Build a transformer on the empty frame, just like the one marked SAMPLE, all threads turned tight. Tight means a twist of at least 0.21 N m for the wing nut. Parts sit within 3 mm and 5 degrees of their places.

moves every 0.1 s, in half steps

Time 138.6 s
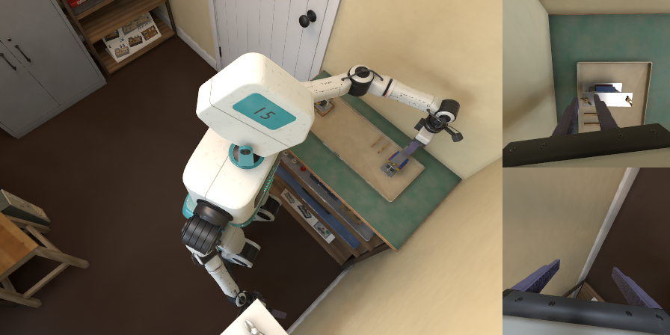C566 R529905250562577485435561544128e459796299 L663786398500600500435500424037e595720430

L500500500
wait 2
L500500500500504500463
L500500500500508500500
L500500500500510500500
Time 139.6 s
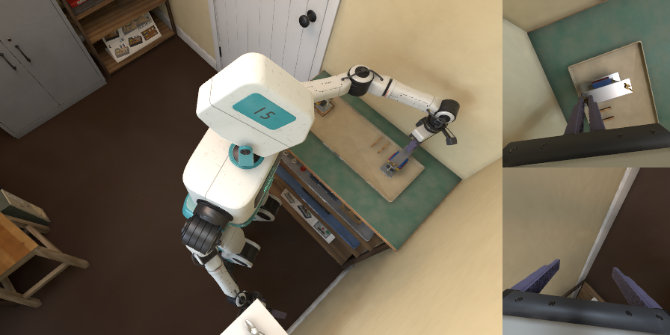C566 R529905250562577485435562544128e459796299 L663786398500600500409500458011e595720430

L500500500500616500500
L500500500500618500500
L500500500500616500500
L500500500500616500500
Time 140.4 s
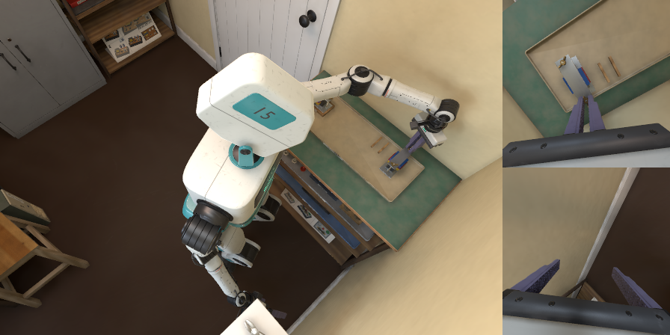C566 R529905250562577485435562544128e459796299 L663786398500600500477500597011e595720430

L500500500500610500500e502490499
L500500500500566500500
L500500500500522500500
hold
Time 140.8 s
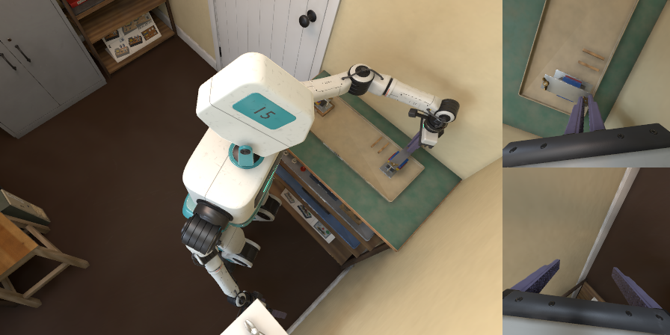C566 R529905250562577485435562544128e459795299 L663786398500600500529500596011e595719430

hold
L500500500500496500527
L500500500500486500500
L500500500500452500500
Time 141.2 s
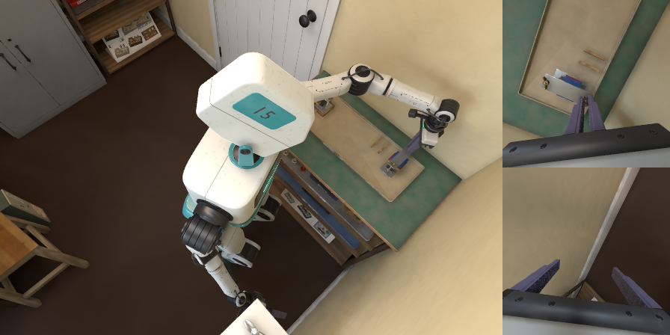C566 R529905250562577485435562544128e459795299 L663786398500600500525500597011e595719430

L500500500500418500500
L500500500500402500500
L500500500500398500500
L500500500500398500500
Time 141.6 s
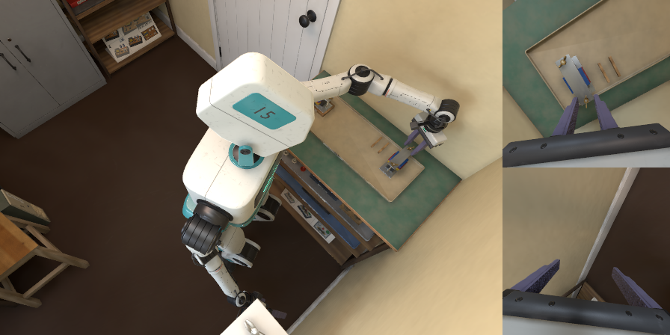C566 R529905250562577485435562544128e459795299 L663786398500600500457500590038e595719430

L500500500500400500500
L500500500500400500500
L500500500500398500500
L500500500500398500500
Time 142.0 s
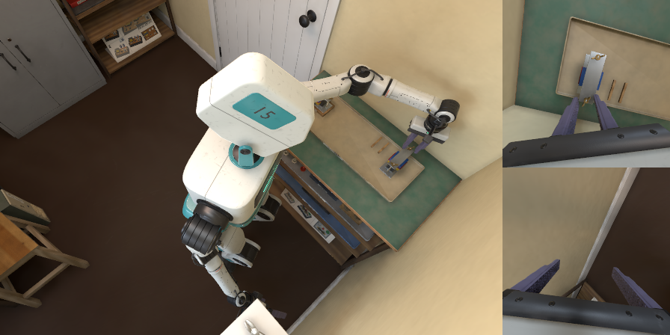C566 R529905250562577485435562544128e459795299 L663786398500600500406500534038e595720430

L500500500500400500500
L500500500500400500500
L500500500500400500500
L500500500500400500500
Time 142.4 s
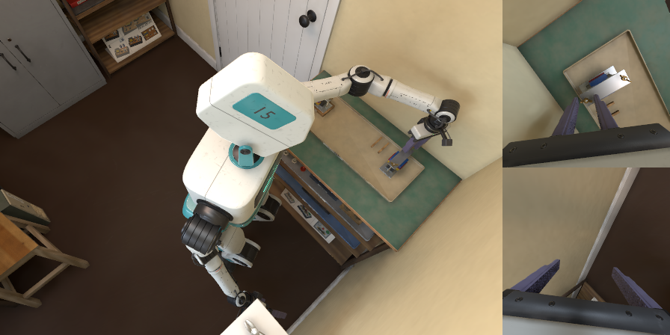C566 R529905250562577485435562544128e459795299 L663786398500600500409500460038e595720429

L500500500500406500500
L500500500499442498500
L500500500499480498500
L500500500500496500500
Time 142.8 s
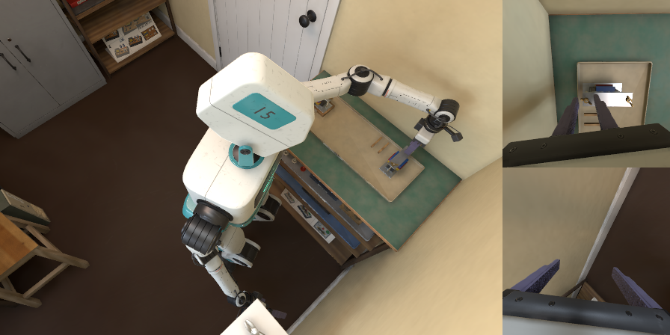C566 R529905250562577485435562544128e459795299 L663786398500600500436500423038e595720430

hold
hold
L500500500500506500463
L500500500500508500500
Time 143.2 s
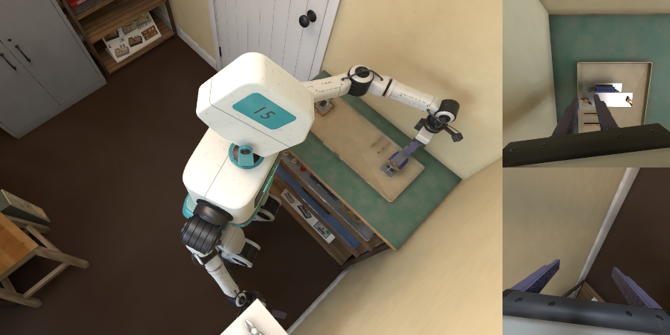C566 R529905250562577485435562544128e459795299 L663786398500600500435500424038e595720430

L500500500500508500500
L500500500500518500500
L500500500500556500500
L500500500500594500500
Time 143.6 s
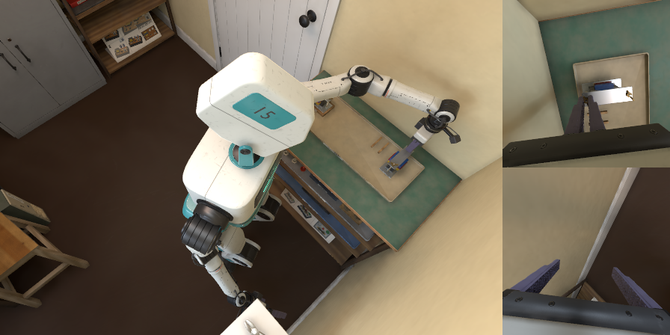C566 R529905250562577485435562544128e459795299 L663786398500600500420500440011e595720430

L500500500500612500500
L500500500500616500500
L500500500500618500500
L500500500500618500500
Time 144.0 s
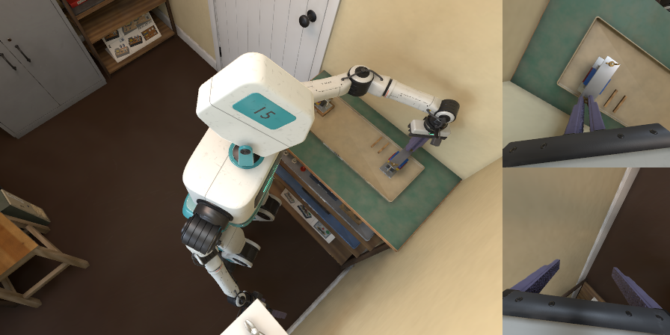C566 R529905250562577485435562544128e459795299 L663786398500600500403500523011e595720430

L500500500500616500500
L500500500500616500500
L500500500500616500500
L500500500500616500500
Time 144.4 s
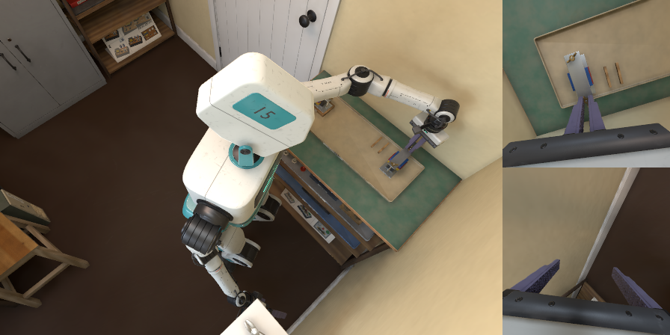C566 R529905250562577485435562544128e459795299 L663786398500600500457500590011e595720430

L500500500500616500500
L500500500500608500500e499492503
L500500500500568500500
L500500500500524500500
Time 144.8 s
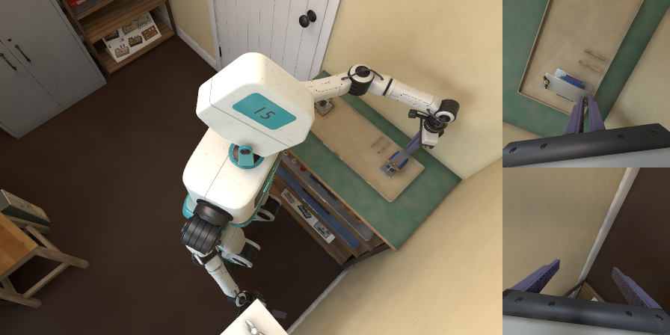C566 R529905250562577485435562544128e459795299 L663786398500600500528500596011e595719430

hold
hold
L500500500500496500527
L500500500500486500500
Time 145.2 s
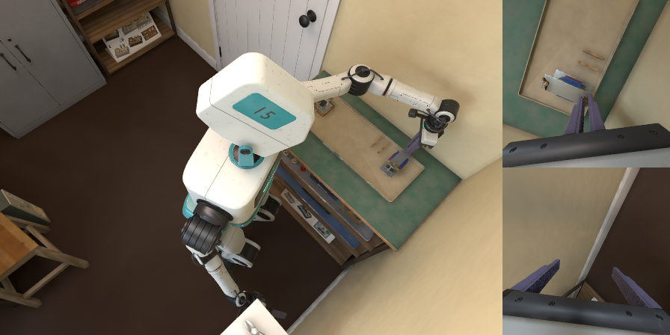C566 R529905250562577485435562544128e459795299 L663786398500600500527500596011e595719430

L500500500500452500500
L500500500500416500500
L500500500500402500500
L500500500500400500500
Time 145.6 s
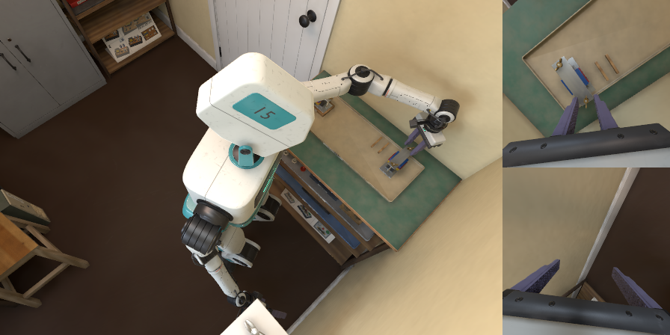C566 R529905250562577485435562544128e459795299 L663786398500600500466500594038e595719430

L500500500500400500500
L500500500500398500500
L500500500500398500500
L500500500500400500500
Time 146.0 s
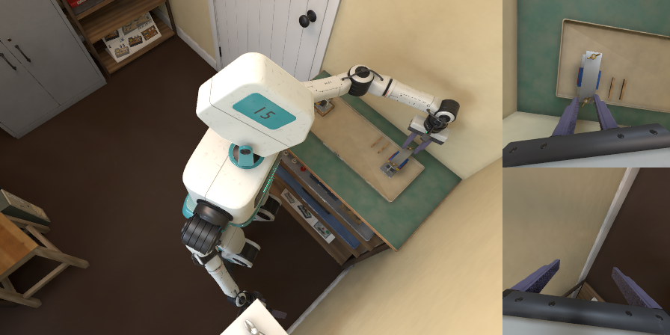C566 R529905250562577485435562544128e459795299 L663786398500600500410500543038e595720430

L500500500500400500500
L500500500500398500500
L500500500500398500500
L500500500500400500500
